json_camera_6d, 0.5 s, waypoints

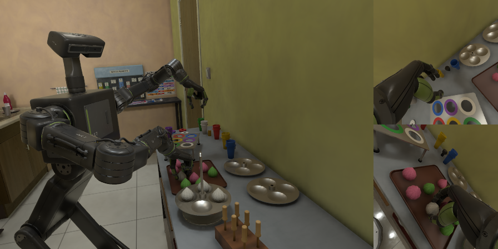R -22 210 975, 7 97 25, 80 -20 57, 31, tips 15 24 124, 24 70 125, 6 70 125, -10 40 63, -21 39 57. L 53 -94 1173, 6 97 25, -99 9 -9, 35, tips 15 -22 124, 24 -71 125, 6 -72 126, -10 -41 66, -21 -39 59. Base. Camera 479, -7 -97 -25
{"right": {"position": [-0.022, 0.210, 0.975], "rotation": [-0.602, -0.159, 0.782, 0.795, -0.205, 0.571], "gripper": 0.031, "thumb": [0.015, 0.024, 0.124], "index": [0.024, 0.070, 0.125], "middle": [0.006, 0.070, 0.125], "ring": [-0.010, 0.040, 0.063], "little": [-0.021, 0.039, 0.057]}, "left": {"position": [0.053, -0.094, 1.173], "rotation": [0.110, 0.239, -0.965, -0.992, 0.087, -0.092], "gripper": 0.035, "thumb": [0.015, -0.022, 0.124], "index": [0.024, -0.071, 0.125], "middle": [0.006, -0.072, 0.126], "ring": [-0.010, -0.041, 0.066], "little": [-0.021, -0.039, 0.059]}, "base": [0.000, 0.000, 0.000]}

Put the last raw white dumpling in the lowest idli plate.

{"right": {"position": [-0.044, 0.179, 0.918], "rotation": [-0.588, -0.162, 0.793, 0.806, -0.201, 0.557], "gripper": 0.016, "thumb": [0.015, 0.028, 0.124], "index": [0.024, 0.067, 0.125], "middle": [0.006, 0.069, 0.125], "ring": [-0.010, 0.040, 0.063], "little": [-0.021, 0.039, 0.057]}, "left": {"position": [0.053, -0.094, 1.174], "rotation": [0.110, 0.239, -0.965, -0.992, 0.088, -0.092], "gripper": 0.034, "thumb": [0.016, -0.022, 0.125], "index": [0.024, -0.072, 0.125], "middle": [0.006, -0.071, 0.126], "ring": [-0.010, -0.041, 0.066], "little": [-0.021, -0.039, 0.059]}, "base": [0.000, 0.000, 0.000]}
